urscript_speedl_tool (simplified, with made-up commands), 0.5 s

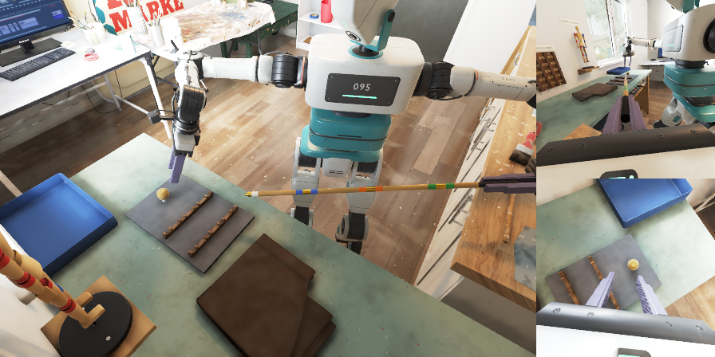R -297 639 633, -38 92 -11, -29 -1 96, 52. L 575 580 520, -98 16 10, 9 -4 99, 14. Base. Camera 1612, -1 73 69, 100 1 0

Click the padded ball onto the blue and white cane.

right: speedl(in_tool([0.012, 0.047, 0.127, 0.01, 0.02, 0.00]), a=5)
right: rq_move(152)
left: speedl(in_tool([-0.001, 0.000, -0.005, 0.00, 0.00, -0.50]), a=5)
left: rq_move(255)
set_base([0.000, 0.000, 0.000])
